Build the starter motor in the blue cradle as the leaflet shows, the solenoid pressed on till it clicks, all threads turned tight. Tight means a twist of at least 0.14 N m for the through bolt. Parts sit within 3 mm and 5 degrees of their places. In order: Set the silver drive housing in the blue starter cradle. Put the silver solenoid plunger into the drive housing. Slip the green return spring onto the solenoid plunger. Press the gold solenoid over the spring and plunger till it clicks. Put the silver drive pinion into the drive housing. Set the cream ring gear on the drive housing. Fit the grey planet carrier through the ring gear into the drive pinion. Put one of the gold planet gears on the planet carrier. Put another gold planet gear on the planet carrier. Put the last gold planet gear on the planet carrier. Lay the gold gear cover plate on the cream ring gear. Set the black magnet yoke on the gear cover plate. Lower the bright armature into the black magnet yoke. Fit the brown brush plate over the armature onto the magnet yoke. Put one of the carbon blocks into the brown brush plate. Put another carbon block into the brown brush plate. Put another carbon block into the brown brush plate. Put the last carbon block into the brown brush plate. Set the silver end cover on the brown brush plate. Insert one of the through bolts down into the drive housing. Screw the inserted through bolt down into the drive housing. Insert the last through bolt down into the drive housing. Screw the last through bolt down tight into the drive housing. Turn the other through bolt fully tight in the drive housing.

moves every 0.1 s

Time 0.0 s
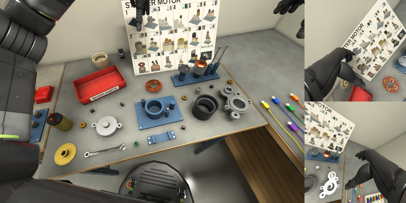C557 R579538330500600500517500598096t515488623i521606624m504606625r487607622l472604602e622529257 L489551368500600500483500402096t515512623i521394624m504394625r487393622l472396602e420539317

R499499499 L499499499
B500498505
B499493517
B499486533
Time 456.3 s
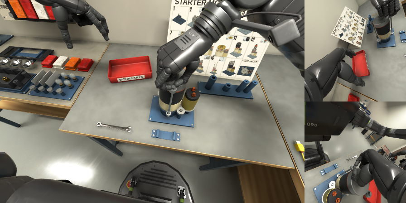C557 R509565302489599496405489470000t516534606i519556607m507543571r490540563l479539557e601552286 L448554341501600500409501458094t515508624i524399625m506398625r490459566l479461559e378546288

R501499497500554501500t502503499r500501498
R501499497500550501500e525465473
R500499496500548501500
R500499496501547500500
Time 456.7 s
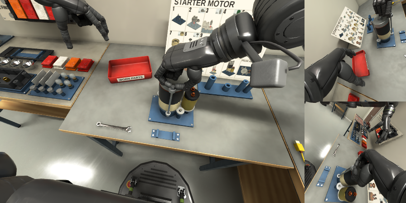C557 R510566303489599505410488542000t516535606i519556608m507543569r490541562l479540556e611540276 L448554342501600500409501458094t515508624i524399625m506398625r490459566l479461559e377546288

R499499496500547500500
R499499496500549500500e476469513
R498499497501546500500e466469518
R498499498501531500500
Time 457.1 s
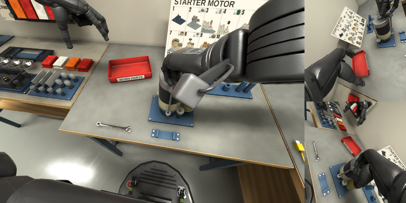C557 R511565302494599510454489588000t515535606i519556608m507543569r490541562l479540556e604527279 L448554342501600500409501458094t515508624i524399625m506398625r490459566l479461559e378546288

hold
R498499499501503500500
hold
hold
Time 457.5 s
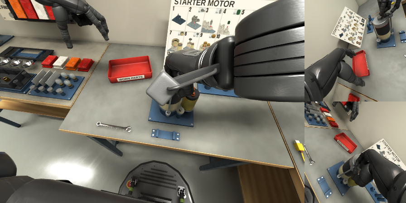C557 R511565303495599512465487593000t515534606i519556608m507543569r490541562l479540556e601524280 L448554342501600500409501458094t515508624i524399625m506398625r490459566l479461559e378546288

R497499499500499499500t502502499i500498499
R497499499500495499500t499500500i500499500
R497499499500479500500t500499500i500501500
R498499499500462500500t501498500i500502500
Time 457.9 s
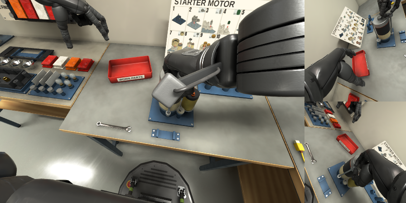C557 R511565302495599511455488588001t514534606i518556608m507543569r490541562l479540556e604527279 L448554342501600500409501458094t515508624i524399625m506398625r490459566l479461559e378546288

R499500500500452500500t502497500i500503500
R500499500500451500500t501497500i499503500
R499499500500451501500t500496500i499503500e504539505
R499499500500450501500t500498500i499503500m500500501e491541515
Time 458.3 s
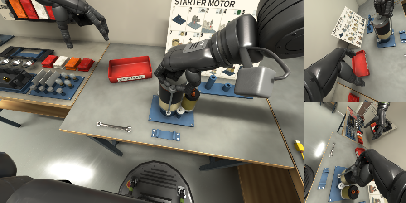C557 R510565302490599505413489548006t515531606i518559608m507543569r490541562l479540556e611542277 L448554342501600500409501458094t515508624i524399625m506398625r490459566l479461559e378546288

R499499499500448500500t501501500i500503500m500500502r500500502l500500502
R500499499501446500500t502502500m500500504r500499503
R499499498501445501500m500500504
R499499498500445501500r500500502l500500502
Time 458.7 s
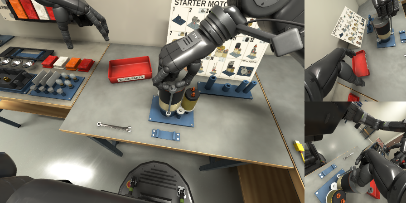C557 R509565302489599496406488468007t517531606i518563608m507543572r490540564l478540557e600554287 L448554342501600500409501458094t515508624i524399625m506398625r490459566l479461559e378546288

R500499498500455500500e462499523
R500499498501474500500r500500501
Rl501499501
Rr500500501
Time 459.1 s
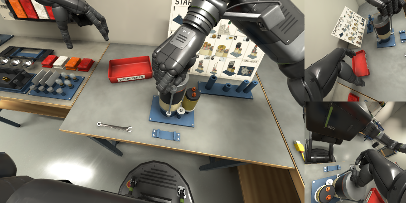C557 R509565301491599492428487432007t517531606i518563608m507543574r490540565l478540559e590554293 L448554341501600500409501458094t515508624i524399625m506398625r490459566l479461559e378546288

hold
R501500499
hold
R501500499500498500500t500505500i500495500m500500501
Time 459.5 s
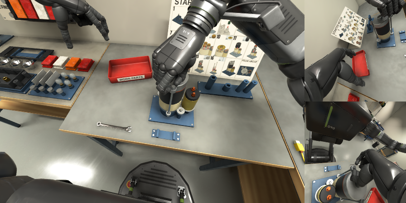C557 R509565301491599492427488432007t517531606i518563608m507543574r490540566l479539560e590554293 L448554342501600500409501458094t515508624i524399625m506398625r490459566l479461559e378546288

R501500498500492500500
R501500498500489500500i500495499
R500500498500491500500t501498500i501494500
hold
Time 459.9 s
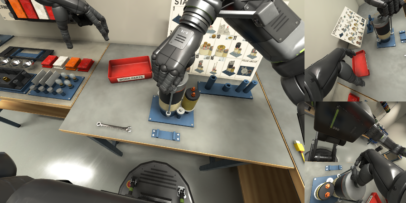C557 R509565301492599491435488425002t517534606i518557608m507543574r490540566l479539560e587554294 L448554342501600500409501458094t515508624i524399625m506398625r490459566l479461559e378546288

R500500498500500500500t500498500i500500499
R501500499500513500500t500504499i500499498m500500499r500500499l500500499e513497494
R502500500500534500500t500508497i501496496m500500497r500500497l500500497
R502500500500550500500t501510496i502493496
